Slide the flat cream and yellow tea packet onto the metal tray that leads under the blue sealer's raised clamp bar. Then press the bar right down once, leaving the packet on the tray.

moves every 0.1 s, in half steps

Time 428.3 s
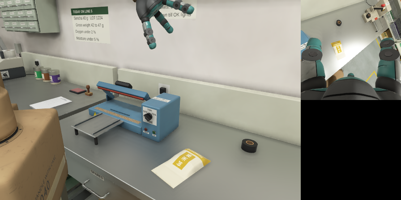C521 R513502412567573490492493401133t500420620i570540620m430540620e391431360

hold
R500504500
R500518500e500518500
R500534500e500536500
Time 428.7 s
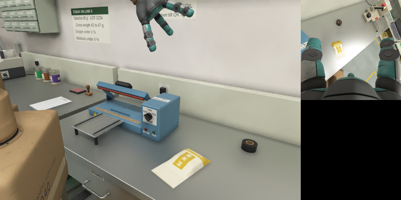C521 R513505412567573490492493401133t500420620i570540620m430540620e392433360

R500548500e500544500
R500550500e502542502
R500546500e502542500
R498540500e498542500
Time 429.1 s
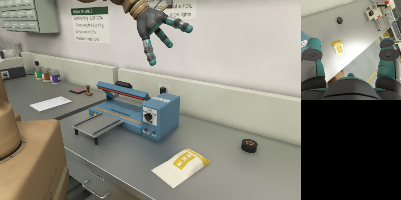C521 R514515413567573490492493401133t500420620i570540620m430540620e392442361

R498534500e496542497
R500522500e494536497
hold
hold
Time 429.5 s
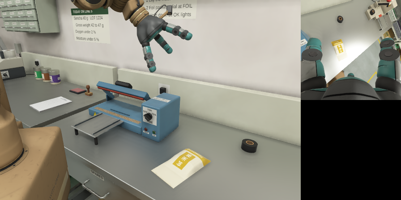C521 R513519413567573490492493401133t500420620i570540620m430540620e391449360

hold
hold
hold
R499516496495492503500
R499534492491484507500t500501500i499499500m501499500
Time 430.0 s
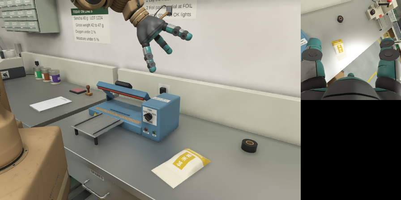C521 R513520412567574490495491401133t500420620i570540620m430540620e392449360

R502550490488478508500t500503501i496498502m504498502
R504560489486474512500t500501500i499500500m501500500
R504566489484470511500t500502501i498499501m502499501
R504566489484470511500t500504501i494497502m506497502
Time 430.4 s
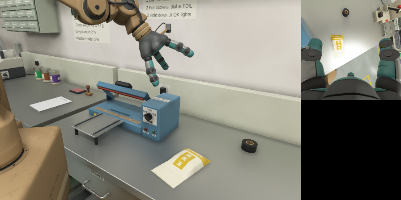C521 R514533410563577495515481403133t500422620i567539620m433539620e396449363

R504566489484470511500t500501500i500500499m500500499
R506566489486470512500t500503501i497498502m503498502
R506568489486470512500t500498499i503502498m497502498
R508568489486470512500t500500499i499500500m501500500
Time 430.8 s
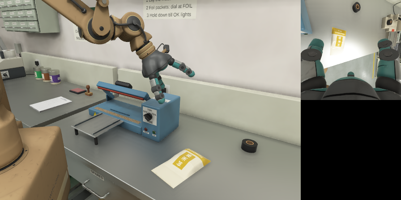C521 R515548408557582499538472412130t500424621i565538621m435538621e404450367

R510568491488468510500t500505501i492495502m508495502
R512570492488468510500t500501499i501500498m499500498
R512570492488468510500t500501500i500500499m500500499
R515572494488468510500t500504501i496497501m504497501
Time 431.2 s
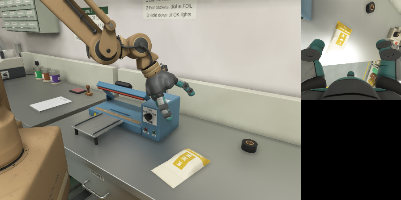C521 R518563406551586504560468427126t500426620i563536621m437536621e417453371

R517574495490468512500t500500499i501501499m499501499
R521576495490468512500t500502500i498499500m502499500
R525580498490468512500t500498499i503502498m497502498
R530580501490470512500t500501500i499500500m501500500
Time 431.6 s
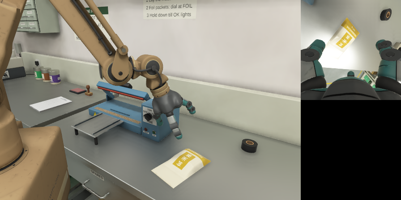C521 R521578405544590508576468444122t500428620i562536621m438536621e434460376

R536580504492472513500t500499500i502501499m498501499
R539574507494476513500t500499499i502501499
R533556508496484511500i501501499
R523536506497490508500
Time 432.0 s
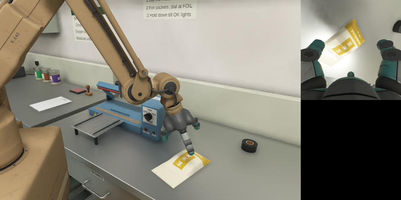C521 R530596407532594510589473463126t500427620i563537620m437537620e450472380

R511516504
hold
R500498500
hold
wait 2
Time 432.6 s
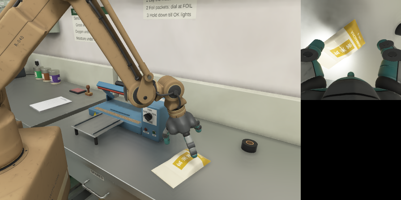C521 R532598407531595510590474465126t500426619i563537620m436537620e452474380

R504506501496500510500
R512518502495500519500
R520532501491500527500
R520540501489500531500
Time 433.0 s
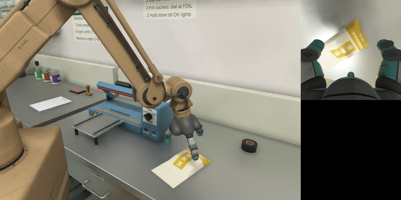C521 R533601407522597508592482465126t500426619i563537620m436537620e456479382

R518546503491500529500
R514548502492500523500
R510544500495500515500
R504538501496500510500t500503500i498499500m501500500
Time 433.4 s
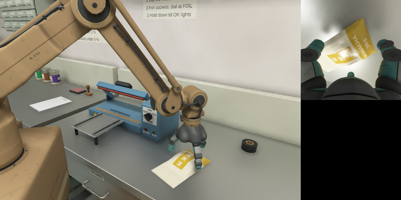C521 R537612408502600501594499466126t500426619i564537620m436537620e465490384

R502526500t500506500i495497500m504498500
R500516500t500509500i493496500m507496500
Rt500510500i491495500m509495499
Rt500511500i490495500m509495499
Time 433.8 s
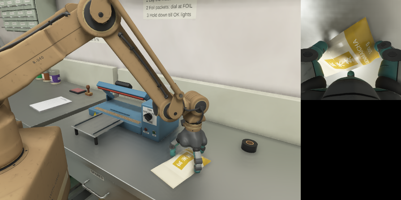C521 R537617408500600500594500466111t500435619i557533620m443533620e467494385

R500500500t500512500i490494500m509495500
Rt500512500i490494500m510494500
Rt500513500i490494500m511494500
Rt500512500i490494500m510494500
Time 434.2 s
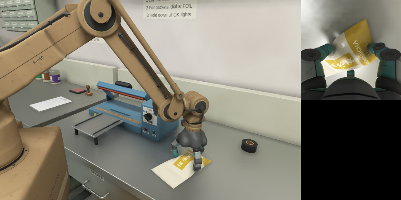C521 R537617408500600500594500466088t500447620i547527620m452528620e467494385

Rt500511500i490494500m510494500
Rt500505500i491495500m510494500
Rt500505500i495497500m504497500
Rt500504500i495497500m505497500
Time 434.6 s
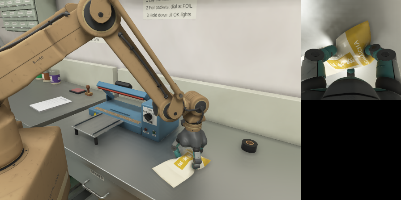C521 R537617408500600500594500466073t500454620i541524620m459524620e467494385

Rt500502499i497499499m502499499
Rt500504498i493496498m506496498
Rt500507498i490494497m510494497
Rt500508498i489494497m510494497
hold
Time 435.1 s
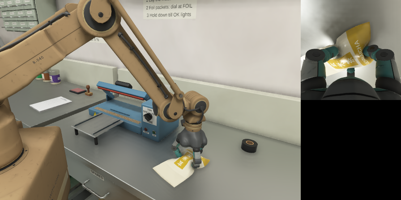C521 R537617408500600500594500466063t500458619i536521619m464521619e467494385

Rt500506499i492495498m508496498
hold
Ri495497498m505497499
Rt500503500i497499499m503498500
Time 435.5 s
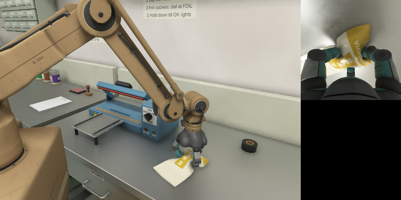C521 R537617408500600500594500466056t500461618i533519619m467519618e467494385

Rt500502500i499499500m501499500
Rt500501500m501500500
Rt500501500i499500500
R500500500
R500494500t500503500i497498500m503498500
R500486500i497498499m503498499
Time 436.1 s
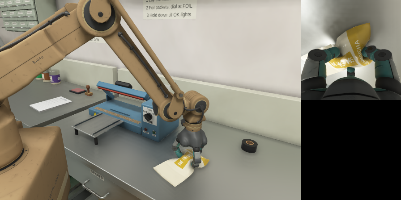C521 R537616408500600500594500466058t500461619i534520619m466520619e467494385

R498466498502498498500
R494444497503498496500i496498499m504498499
R489428494501498492500t500503499
R485422491502496488500i496498499m504498499
